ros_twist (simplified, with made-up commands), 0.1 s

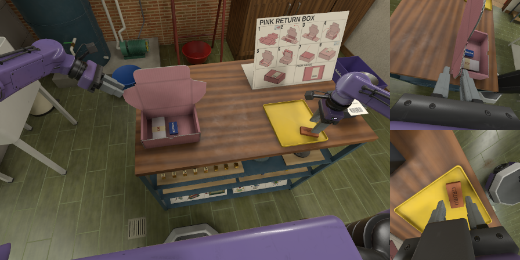R 459 -542 880, 0 0 -100, -93 37 0, 44. L 641 188 999, -5 -71 -71, -99 -2 10, 24. Base. Head -9 57. Camera 119 -11 1489, 53 -8 -84, -15 -99 0

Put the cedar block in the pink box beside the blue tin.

right_twist: {linear: {x: -0.003, y: -0.006, z: -0.103}, angular: {x: 0.00, y: 0.00, z: -0.05}}
right_gripper: {position: 0.046}
left_twist: {linear: {x: 0.000, y: 0.000, z: 0.000}, angular: {x: 0.00, y: 0.00, z: 0.00}}
left_gripper: {position: 0.024}
cmd_vel: {linear: {x: 0.000, y: 0.000}, angular: {z: 0.00}}
head: {pan: 0.00, tilt: 0.00}
